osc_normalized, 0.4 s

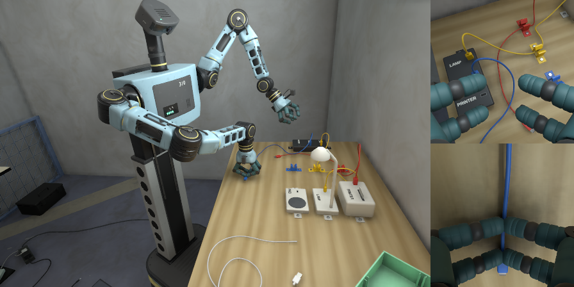R 336 141 -1, 0 -1 -100, 94 35 0, 0, tips 19 -5 110, 19 8 110, -19 6 109, -19 -6 109. L 434 419 172, 67 5 -74, 7 -100 0, 27, tips 19 22 109, 19 -22 109, -19 -22 109, -19 21 109. Base. Camera 860 -629 617, -60 67 -43, 77 62 -11

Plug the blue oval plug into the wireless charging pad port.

[0.063, -0.019, 0.185, 0.187, 0.001, -0.111, 1.00, 0.000, 0.006, -0.012, 0.000, -0.013, -0.012, 0.000, -0.013, -0.013, 0.000, 0.013, -0.013, 0.000, 0.000, 0.000, 0.000, 0.000, 0.000, 0.51, 0.000, 0.000, 0.000, 0.000, 0.000, 0.000, 0.000, 0.000, 0.000, 0.000, 0.000, 0.000, 0.000, 0.000, 0.000]
